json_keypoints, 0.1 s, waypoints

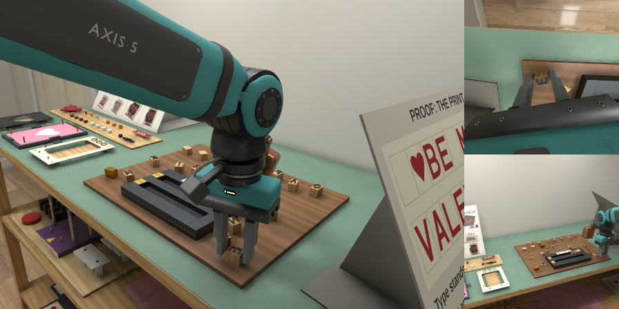R 583 -206 35, 0 0 -100, 6 100 0, 33. Camera 192 -351 351, 86 34 -37, 38 -92 3
{"arm": {"points": [582.3, -206.1, 154.9, 581.0, -232.6, 35.0, 584.2, -179.9, 34.9]}}

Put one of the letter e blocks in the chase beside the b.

{"arm": {"points": [582.0, -206.1, 155.5, 581.9, -216.5, 35.5, 582.9, -196.5, 35.4]}}
